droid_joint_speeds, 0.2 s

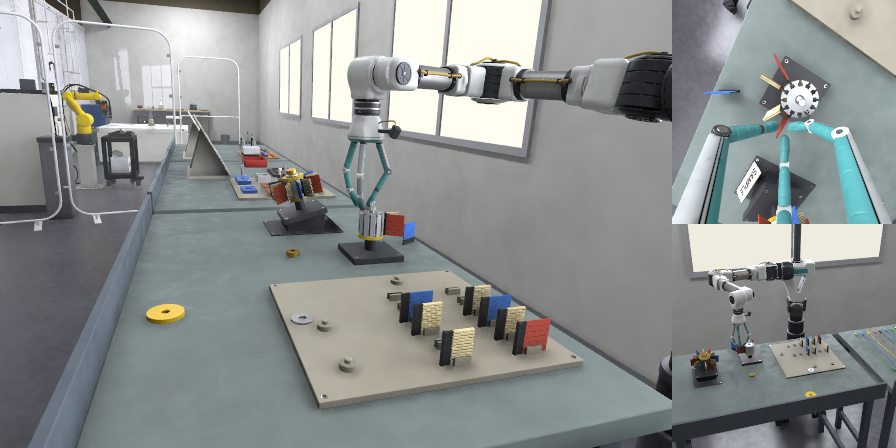R joints 103 74 -99 106 93 -90 25, 524 -470 955, 0 1 -100, 99 10 0, 15, tips 0 -15 199, 11 7 199, -11 8 199. Torso joints 343. Base. Camera 809 557 1179, -20 -95 -25, -98 20 4

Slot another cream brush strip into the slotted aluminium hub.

[0.11, -0.04, 0.15, 0.42, 0.13, -0.18, 1.18, 0.87, 0.000, 0.005, 0.000, 0.000, 0.000, 0.000, 0.000, 0.000, 0.000, 0.000, 0.000, 0.000, 0.00]
